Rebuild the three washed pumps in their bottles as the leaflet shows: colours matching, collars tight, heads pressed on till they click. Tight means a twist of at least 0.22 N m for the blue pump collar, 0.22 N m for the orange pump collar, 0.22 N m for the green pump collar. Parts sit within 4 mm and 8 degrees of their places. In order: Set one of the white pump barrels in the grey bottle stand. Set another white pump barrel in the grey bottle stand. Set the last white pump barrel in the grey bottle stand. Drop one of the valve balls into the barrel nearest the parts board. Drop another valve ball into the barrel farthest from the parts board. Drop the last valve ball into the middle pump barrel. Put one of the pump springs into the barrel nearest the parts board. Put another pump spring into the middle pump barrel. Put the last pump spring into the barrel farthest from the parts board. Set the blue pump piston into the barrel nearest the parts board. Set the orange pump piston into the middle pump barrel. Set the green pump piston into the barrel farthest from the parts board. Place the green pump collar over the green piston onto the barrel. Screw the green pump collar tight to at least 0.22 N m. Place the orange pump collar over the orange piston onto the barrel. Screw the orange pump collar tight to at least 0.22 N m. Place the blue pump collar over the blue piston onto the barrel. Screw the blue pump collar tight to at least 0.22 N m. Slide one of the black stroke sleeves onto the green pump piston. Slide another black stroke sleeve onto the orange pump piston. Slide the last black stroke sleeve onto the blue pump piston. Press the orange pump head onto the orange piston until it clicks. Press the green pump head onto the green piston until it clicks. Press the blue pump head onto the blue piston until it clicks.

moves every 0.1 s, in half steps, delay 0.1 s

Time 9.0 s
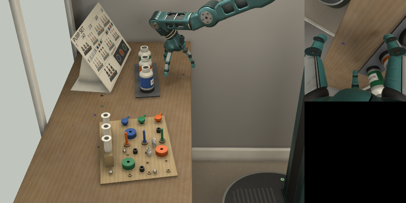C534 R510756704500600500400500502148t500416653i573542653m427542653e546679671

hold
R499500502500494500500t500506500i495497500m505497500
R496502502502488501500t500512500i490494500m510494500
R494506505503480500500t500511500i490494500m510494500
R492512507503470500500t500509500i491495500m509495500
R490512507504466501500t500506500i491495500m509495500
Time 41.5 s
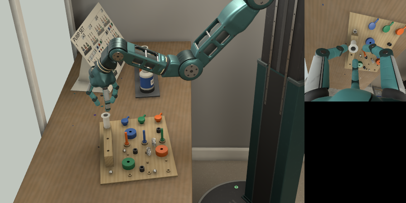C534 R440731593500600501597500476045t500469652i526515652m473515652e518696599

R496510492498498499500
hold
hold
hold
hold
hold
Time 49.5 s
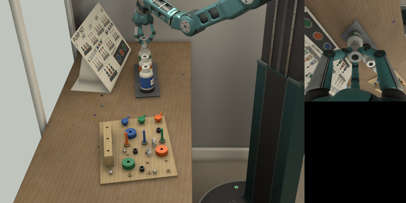C534 R475731722499600500536500407017t500483651i515508652m485509652e527683659

R498520499i486490492m514490492
R501514498i486490492m514490492
R501510498i486490492m514490492
R500506500i486490492m514490492
Ri486490492m514490492
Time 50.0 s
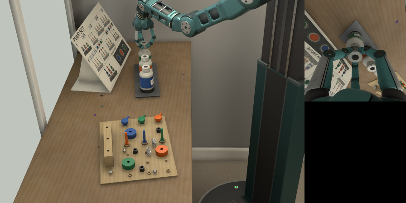C534 R475736722499600500536500407017t500483651i515508652m485509652e527683658

Ri486490492m514490492
Ri486490492m514490492
Rt500508496i490492494m510493494
Rt500503499i496497498m504497498
Rt500499500i501500500m499500500
Rt500499500i501501500m499501500
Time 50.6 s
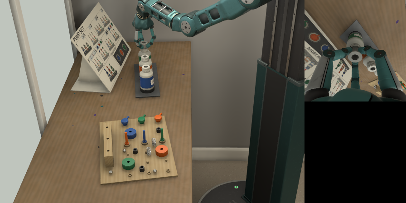C534 R475736722499600500536500407019t500482652i515509652m485509652e527683658

Rt500498500i502501500m498501500
Ri502501500m498501500
Rt500497499i503502500m497502500
hold
Rt500499500i504502501m496502501
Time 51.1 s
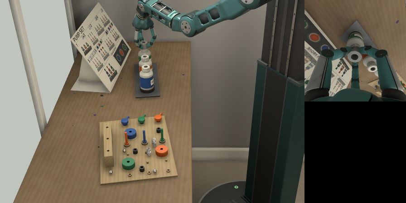C534 R475736722499600500536500407025t500478651i518510651m483510651e527683658

hold
Rt500497501i504502501m492504502
R500506500t500493501i506504501m488507502
R500510500t500493500i506503500
Rt500495500m496502500
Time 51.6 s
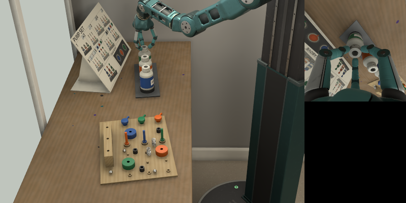C534 R475737722500600500536500407039t500473652i523513653m474515653e527683658

Rm501500500
hold
R500500500
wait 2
R499476492
R501454478t500502500i498499500m503498499
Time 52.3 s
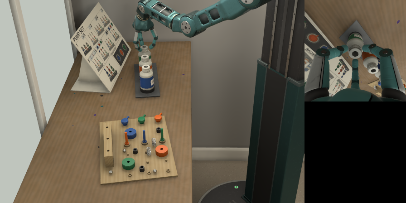C534 R475736722499600500536500407044t500470652i526515652m474515653e527684658

R502458444500498500500t500508500i493496500m508495499
R502474410501496498500t500504500i497499500m503498499
R505486392501496498500t500504499i494497498m506496498
R503494388498496499500t500501500i499499500m501499500
R504500391498496499500t500504501i497498501m503498501
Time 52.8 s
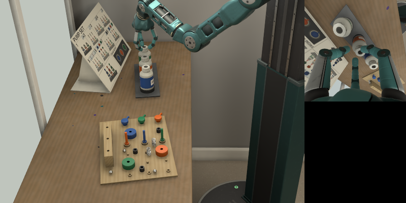C534 R476729702499600501538501408031t500476652i521512651m480512651e530694647

R504504391498496499500t500503501i498499501
R505506389498494499500t500504500i496498500m503498500
R505506389t500504498i495497498m504497498
R504508391498496499500t500509496i490494495m510494495
R502510390498496499500t500501500i499499500m501499500
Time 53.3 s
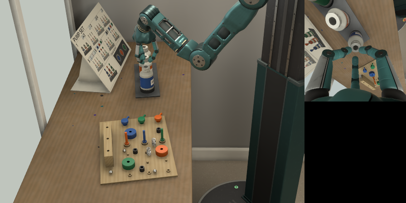C534 R477730672499600501542501409020t500481652i516509651m484509651e535705630

R503512392498496499500t500503499i496498498m504497498
R503514392497494500500t500506498i492495496m508495496
R504514394t500497501i503502502m497502502
R504514394500496500500
R503514392500494500500t500494503
